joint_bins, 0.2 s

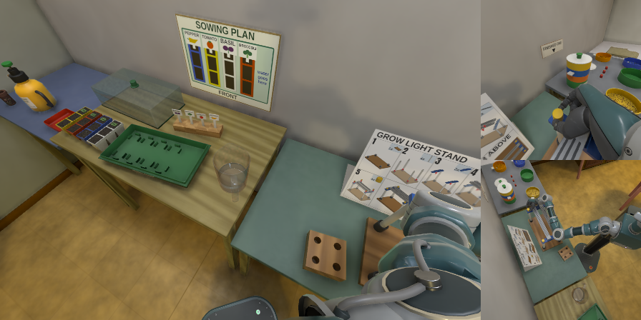R joints 35 50 121 85 -8 -79 -16, 16 -803 252, 56 -26 -79, -38 -92 3, 8, tips 15 31 124, 15 64 125, 7 45 63, -10 43 56, -22 42 50. Torso joints 783. Base. Head -15 52. Camera 123 -26 737, 59 -15 -79, -26 -97 0

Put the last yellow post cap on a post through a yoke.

128 128 128 128 128 128 128 0 128 128 128 128 128 128 128 128 128 128 128 128 128 128 128 128 128 128 128 128 128
